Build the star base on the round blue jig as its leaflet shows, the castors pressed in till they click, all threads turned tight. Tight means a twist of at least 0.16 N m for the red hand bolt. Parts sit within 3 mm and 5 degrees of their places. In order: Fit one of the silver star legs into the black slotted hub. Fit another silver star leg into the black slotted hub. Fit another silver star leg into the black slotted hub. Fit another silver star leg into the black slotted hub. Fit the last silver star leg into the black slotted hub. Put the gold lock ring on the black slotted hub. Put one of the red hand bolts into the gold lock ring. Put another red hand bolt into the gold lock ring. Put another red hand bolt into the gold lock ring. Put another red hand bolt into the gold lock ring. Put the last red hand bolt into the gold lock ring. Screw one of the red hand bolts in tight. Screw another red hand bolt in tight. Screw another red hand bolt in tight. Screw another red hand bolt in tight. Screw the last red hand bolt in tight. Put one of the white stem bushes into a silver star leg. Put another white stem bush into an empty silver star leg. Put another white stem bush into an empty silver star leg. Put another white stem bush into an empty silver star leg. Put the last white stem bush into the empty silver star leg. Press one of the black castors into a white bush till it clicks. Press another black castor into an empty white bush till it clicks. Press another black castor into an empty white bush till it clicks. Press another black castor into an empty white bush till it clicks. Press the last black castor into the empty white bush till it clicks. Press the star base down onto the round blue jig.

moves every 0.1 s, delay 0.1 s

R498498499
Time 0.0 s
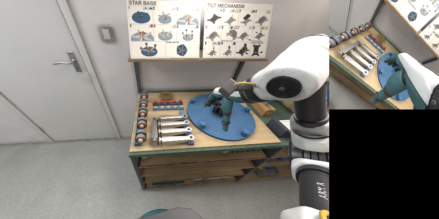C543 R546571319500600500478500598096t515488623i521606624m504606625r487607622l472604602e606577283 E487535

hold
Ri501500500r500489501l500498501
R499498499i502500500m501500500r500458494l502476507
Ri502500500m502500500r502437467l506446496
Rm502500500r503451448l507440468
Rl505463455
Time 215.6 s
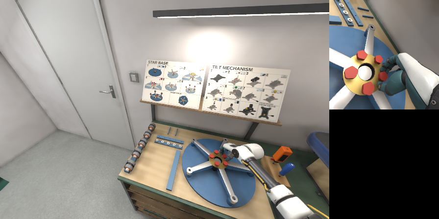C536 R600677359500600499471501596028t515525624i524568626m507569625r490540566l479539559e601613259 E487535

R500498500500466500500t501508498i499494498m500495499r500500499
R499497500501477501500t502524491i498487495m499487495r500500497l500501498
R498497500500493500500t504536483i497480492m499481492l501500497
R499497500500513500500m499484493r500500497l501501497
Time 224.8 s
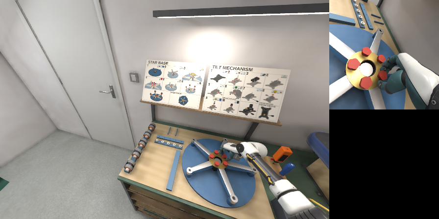C536 R601677359500600499452500588026t515529624i524570625m506569625r490540566l479539559e601611261 E487535

R498498500500500500500t505539480i497478492m499478490r500500497l501500497
R498498499499518500500t504535483i498482493m499482492r500500497l501500497
R498498499500530500500i497482494r500500497
R498497499500536500500t503531486i498484495m500484494r500500497l500500498
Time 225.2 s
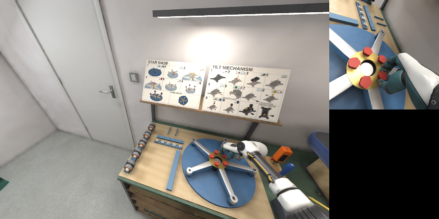C536 R601677359500600499458501591018t515532623i524566625m505566624r490540562l479539556e601611262 E487535

R499497500501537500500t504528488i497485496m501486495r500500497l500500498
R499498501500538500500t504525490i498486496m501487495l500501498
R499498500500539500500t504519493i497490497m500490496r500501497l500501498
R499498500500545499500t503514496i498493498m500492497l500501498
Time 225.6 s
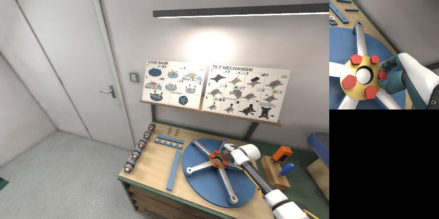C536 R601677359499600499508501600019t514532623i525565625m506566625r490540559l479540553e598617255 E487535

R499498501500549499500t503508498i498495499m500495499l500501498
R500498500500553499500t502507498i499496499m500496499r499501499
R500498500500555499500i499497499m500497499l500501499
R500499500499557499500t502510497i499496499m500496498r500502499
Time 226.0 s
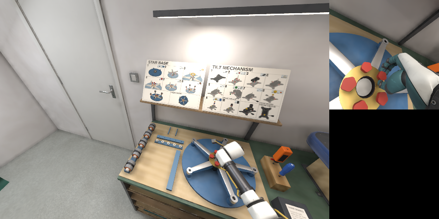C536 R601677359499600500571500571021t515530624i524566625m506566625r490541557l478541551e584627259 E487535

R500499500499557500500t502514496i498494498m500495498
R501498500499556500500t502519494i498492498m500494498
R501498500499556499500t503522492i498490497m499492497
R501498499499553499500t503524491
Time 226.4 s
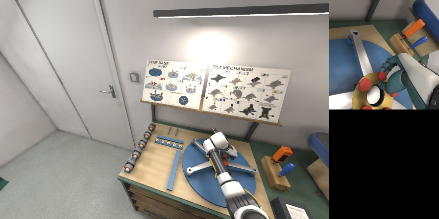C536 R601677359499600500600501499020t515530624i524565625m506565625r490543556l478542551e567628276 E487535

R501498498499548499500t504523492
R501498498499536500500t502512497i499495499m500496499
R501498498500518500500t500499500i500499500m501500500
Rt500497500i500502500m501502500
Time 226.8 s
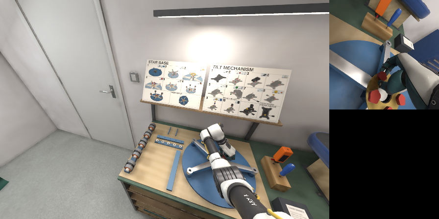C536 R601677359500600500583500444020t514530624i524565625m506565625r490543556l478542551e559617295 E487535

R500498497500500500500i500503500m500503500
R500498498m500502500
Ri500501500
Ri500499500
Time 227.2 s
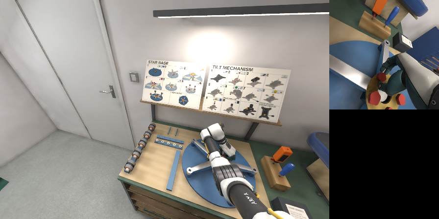C536 R601677359500600500582500443027t514526624i524568625m506567625r490543556l478542551e558616297 E487535

R499498499500497500500t501501500
R499498499500484500500
R499498498500469500500t501501500
R499498497501458500500t500501500
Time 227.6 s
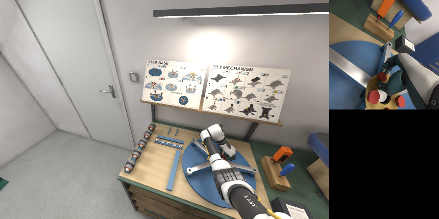C536 R601677359500600499589500455026t515526624i524567625m506567625r490543556l478542551e559618294 E487535

R500498498501452500500
R500498498501450500500
R499499499500449500500
R499499499500449500500
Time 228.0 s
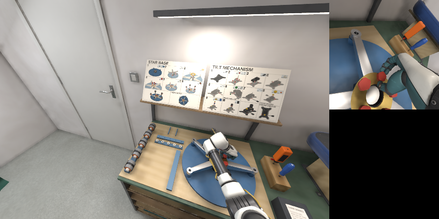C536 R601677359500600500598500520026t515527624i524567625m506567625r490543556l478542551e567628276 E487535

R499498499501448500500
R500498499501448501500
R500498499501448501500
R499498500500450501500
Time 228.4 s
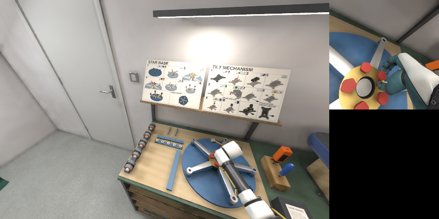C536 R601677359500600499559500581026t514527624i524568625m506567625r490543556l478542551e582628260 E487535

R499498500500454501500
R499498500501457501500i500497499
R500498499501460501500
R500498499500463501500
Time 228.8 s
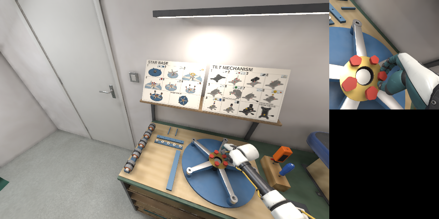C536 R600677359500600500498500600026t514527624i524568625m506568625r490543556l478542551e597618255 E487535

R501499500500464501500t501501500i499499500r500497510l501497509
R500499500500464501500t502517495i499492498m500492497r500498509l501498507
R500498499500464500500t504535485i498483495m499483493r500499504l501499504
R499497499500470500500t507545473i497475490m499476488r500500497l500501498
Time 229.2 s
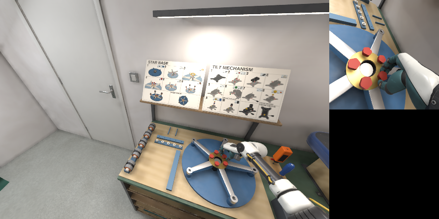C536 R601677359500600500450500587020t515531623i524567625m506567625r490540564l479539558e601611261 E487535

R498497500500483500500t506542476m499477489r500500497
R498497500500501500500t506540477i496477491r500500497l500500498
R498497499500520500500t505537481i496479493m501481492r500500497l501501498
R498497499500532500500t504532485i497483494m503486494l501501498
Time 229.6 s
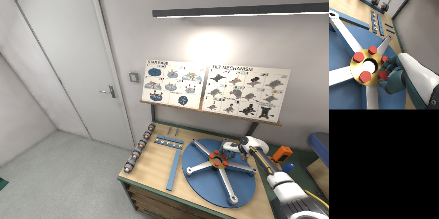C536 R601677359500600499437500578016t515533623i524566625m503563624r490540560l479540555e600610267 E487535

R498497499500537500500t502524490i497486496m502489496r500501497l500501498
R497498499500537500500t502517494i497490497m500492497l500500498
R498498500501537499500t502510497i497494498m501495498r499501498l500500498
R498498500501538499500t501506499i498495499m501497499r499501499l500501498
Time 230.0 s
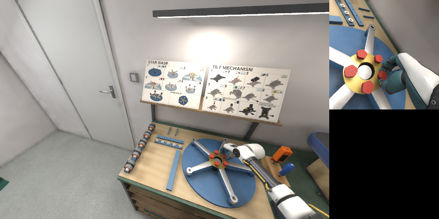C536 R601677359499600499482501598018t514532623i524566625m505565625r491541557l479541552e601613258 E487535

R499498500500541499500i498496499
R499498500500544500500t502511497i498493498m500495498r500502499
R499498500500548500500t502515495i498490498m500493498
R499498500500551499500t502517494i498490497
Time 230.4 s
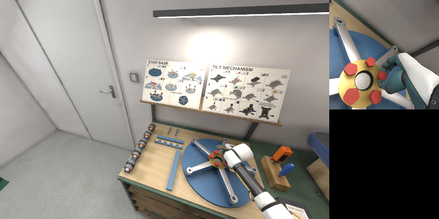C536 R601677359499600500540501592020t515531624i524567625m506565625r490543556l478542551e592622255 E487535

R500498500500552499500t502518494i498489497
R500498500500552499500t502517494i498490497
R500498500499551499500t502516495
R501499500499552499500t501515495i499492497m500495498
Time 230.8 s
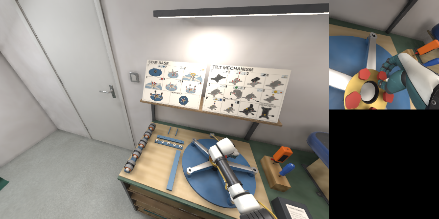C536 R601677359499600500591501542019t515531624i524566625m506564625r490543556l478542550e575629265 E487535

R501499499499552499500m500496498
R501498499499551499500i499493498
R501498498499548500500t503519494i498492498m500495498
R501498498500543500500t502516495i498493498m500495498
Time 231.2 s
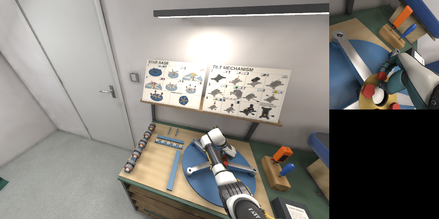C536 R601677359500600500596500471019t514530624i524565625m506564624r490543556l478542550e562625284 E487535

R501498497500527499500t501505499i500498500m500498500
R501498497500508500500t500499500i500501500m500501500
R501498497500485500500t501497500i500503500m500503500
R501499497500469500500
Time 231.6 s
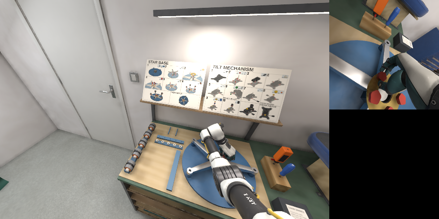C536 R601677359500600500584500445022t514528624i524566625m506565625r490543556l478542550e558616296 E487535

R500499498500458500500i500501500
R499499499500452500500i500498500
R499498499501448500500t499502500
R499498498501448501500
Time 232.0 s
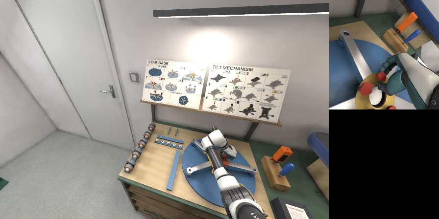C536 R601677359500600499600500501026t515526624i524567625m506567625r490543556l478542550e564626281 E487535

R499498498501448501500
R499498499501448500500
R499499499501447500500
R498498500500448501500i500498499
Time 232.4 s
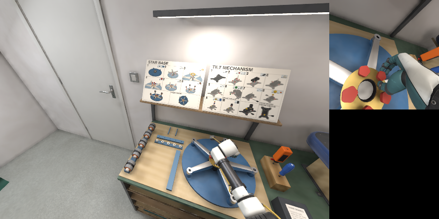C536 R601677359500600500573500568025t514528624i524568625m506567625r490543556l478542550e577629263 E487535

R498498500500450501500
R499498500501453501500i500497499
R499498499501456501500
R500498499501460501500i500497499
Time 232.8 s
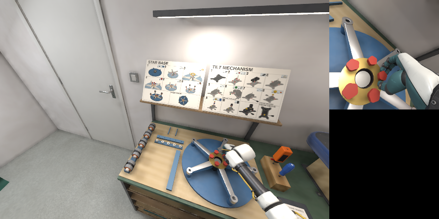C536 R601677359500600499514501599025t514528624i524567625m506567625r490543556l478542550e593621255 E487535

R499498499500462501500i500496499m500499500
R500498499500464501500t501501500i499500500m501500500r500497510l501497509
R500498499500463501500t502517495i498493499m500493498r500497509l501497508
R500498499500463501500t505535485i497484495m500484493r500499504l500499504
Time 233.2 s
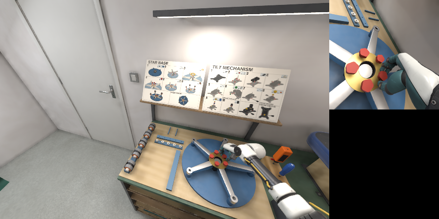C536 R601677359501600500462501592024t515529624i524568625m506568625r490541561l479539555e601612259 E487535

R498497499500470501500t507544475i496476491m499477489r500500497l500501498
R497497500500483501500t506540477r500500497
R497497500500501500500t505539478m500479490r500500497l501501498
R498497500500520500500t504536481i499479492m502482492r500500497l501501498
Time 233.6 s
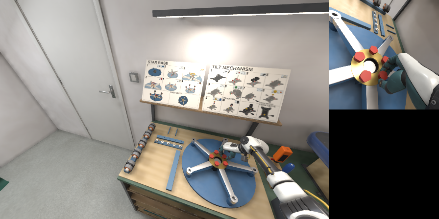C536 R601677359500600499433500574017t516533623i522567625m503565624r490541561l479540555e599610267 E487535

R499498499500533500500t503532484i500482494m502485493l500501498
R498498499500537500500t502527488i499485496m502487495r500501497l500500498
R498497500501537500500t502522492i498488497m501489496l500500498
R498497500501537500500t502516495i498491498m501491497l500501498
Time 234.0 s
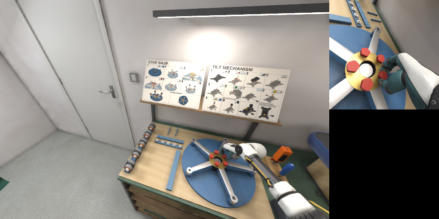C536 R601677359500600499470501595018t514533623i524566625m506567625r490541557l479541553e601612260 E487535

R499498500501538500500t502513496i499492498m500493497r499501499
R499498500500541499500t502510497i499494499m500494498
R499498500500544499500t502509497i499495498m500495498r500501499
R500498500500548499500t501512496i498493498m500493498
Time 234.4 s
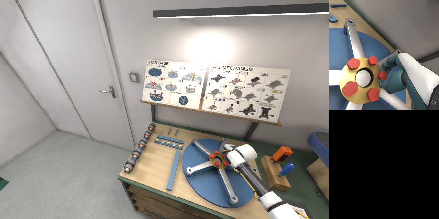C536 R601677359499600499525501597020t514532624i525567625m506567625r490542556l478542551e595619255 E487535

R500498500500550499500t501514496
R500498500500552499500i498492498
R501498500500552499500t501515495m500493497
R501498499499551499500t501516495
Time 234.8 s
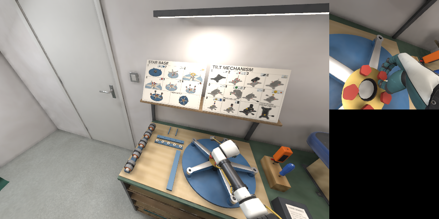C536 R601677359499600500582501557020t515531624i524566625m506566625r490543556l478542551e579629262 E487535

R501498499499552499500t502519494i498492498m500492497
R502498499499552499500t502521493i498491498
R502498498499551499500t502522492i498491497m500491497
R502498497500548500500t502521493m500492497
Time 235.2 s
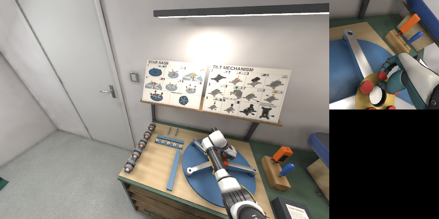C536 R601677359499600500599501489019t514531624i524565625m506565624r490543556l478542551e565627279 E487535

R502498497500544500500t502515495i499494498m500495498
R501498497499528500500t501505499i500498500m500498499
Rt501499500i500501500m500501500
Rt501497500i500504500m500503500
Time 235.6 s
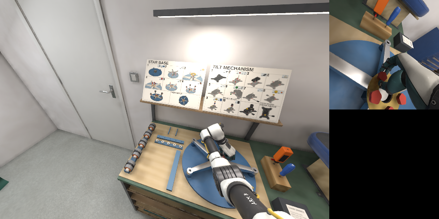C536 R601677359500600500582500443021t513530624i524565625m507566625r490543556l478542551e558616296 E487535

hold
Ri500502500m500501500
Ri500499500
hold
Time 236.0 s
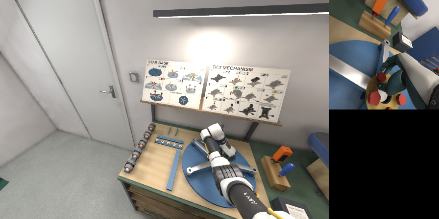C536 R601677359499600499582500442027t514526624i524569625m507568625r490543556l478542551e558616297 E487535

Rt501502500
R499498498501497500500
R500498499501483500500
R500498499500467500500
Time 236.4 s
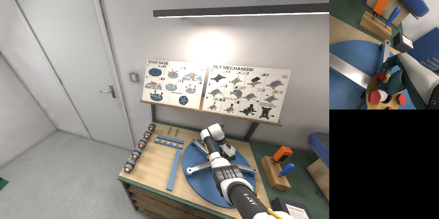C536 R601677359499600500584501445026t514527624i524567625m506568625r490543556l478542551e558616296 E487535

R500498498500456499500t500502499
R500498498500453500500
R500498498501451500500
R501498499501452500500
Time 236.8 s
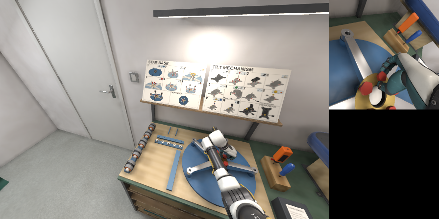C536 R601677359499600499600501503025t515527624i524567625m507568625r490543556l478542551e564627280 E487535

R500498499501466500500
hold
hold
R499499500500500500500t501499501i499498501m500498501r500498507l501498506
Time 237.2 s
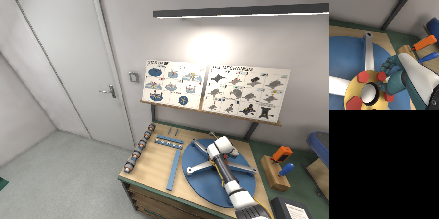C536 R601677359499600500591501541025t514527624i524567625m506568625r490543556l478542551e572630268 E487535

Rt501498501i499497501m500496501r500498510l501497509
Ri500496500m500496500
Ri500499500m500494500
Rm500494500
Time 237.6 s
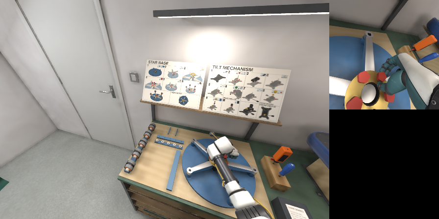C536 R601677359500600500591500541024t515525625i524565626m507564625r490541565l479539559e572630268 E487535

Rt500506499i499497499m500498499
Rt502522494i498489497m499492495r500500498l500501498
Rt504535486i498482494m499485492r500500497l500500497
R499498500500501500500t505539482i497479492m499481490l501500497
R499498500500514500500r500500497l501500497
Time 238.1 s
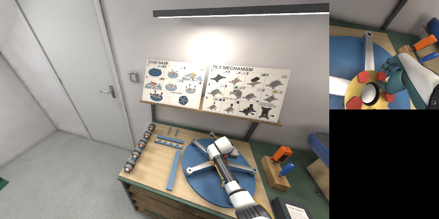C536 R601677359500600500591501540018t515529624i524564625m506561624r490541563l479539558e572630268 E487535

R499498501500531500500t505538482i496477491m499482491r500500497
R499498501500541499500m498482491l500500498
R499498501500543499500t508539481r500500497l500500498
R499497500500531499500t511539481i496480492l500501498
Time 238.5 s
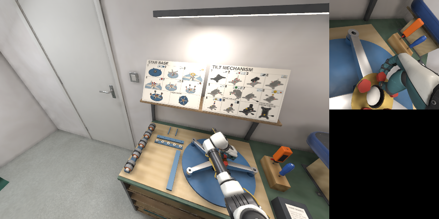C536 R601677359500600500600500499017t510529624i525561625m508561625r490540560l479539555e566628277 E487535

R499497499500515500500
R499497499500504500500t515539481i495481492m497480490r499501498l500501498
hold
hold
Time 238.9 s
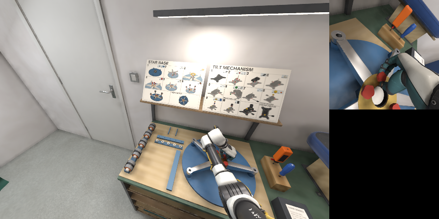C536 R601677359500600500598500479015t509530623i526562625m504560624r490541557l479540552e562625284 E487535

Rt515539481i495478491m502485492r500501499l500501499
Rt513534485i496481492m502487493
Rt505515496i498492498m501495498
Rt499500500i500501500m499500500r500499501l500499501
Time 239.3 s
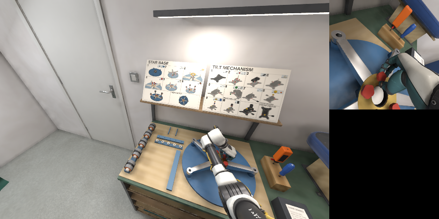C536 R601677359500600500598500480016t511530624i525563625m503559624r490542556l478541551e562625284 E487535

Rt499497500i500502500m499502500
Rt500496500i500504500m499504500
R500498499t503495500i499506500m500508500r500500502l500500502
Rt505496500i499504499m502508500r500501504l500500503
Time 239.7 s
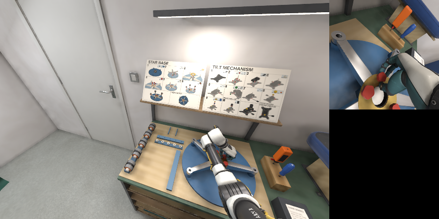C536 R601677359500600500598500479024t509526624i525566626m502562625r490541557l478540552e562625284 E487535

Rt504499501i499502500m503505501r500500504l501499503
Rl501498503
Rt501502500m502500500r500500502l501499503
Rm501500500r500500502l501499503
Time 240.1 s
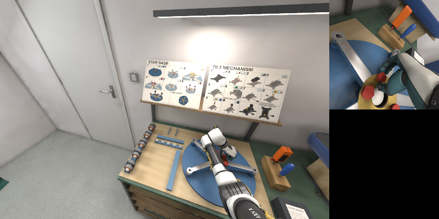C536 R601677359500600500598500479031t514524625i524569626m505569625r490541562l479539556e562625285 E487535

Rt501501500r500500502
Rr500500502l500500502
Rr500500502
R499498499500495500500
R499498499500482500500r500499501
